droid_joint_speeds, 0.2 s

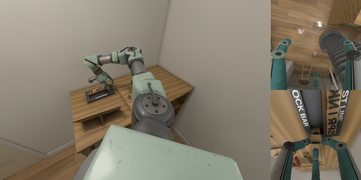R joints 95 71 -106 85 -135 117 -121, 410 -568 926, -23 -21 -95, 13 -97 18, 29, tips 0 -24 147, 21 13 147, -17 9 145. L joints 103 39 -82 115 -118 125 -55, 423 161 1088, 0 0 -100, 0 -100 0, 142, tips 0 82 147, 71 -41 147, -71 -41 147. Torso joints 373. Base. Head -74 43. Camera 49 -81 1413, 20 -70 -68, -96 -27 0

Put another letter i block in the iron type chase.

[-0.03, -0.14, -0.06, -0.04, -0.03, -0.03, -0.20, 0.90, 0.000, 0.000, 0.000, 0.000, 0.000, 0.000, 0.000, 0.000, 0.000, 0.00, 0.00, 0.00, 0.01, 0.00, 0.00, 0.01, 0.00, 0.000, 0.000, 0.000, 0.000, 0.000, 0.000, 0.000, 0.000, 0.000, 0.000, 0.000, 0.000, 0.00, 0.00, 0.00]
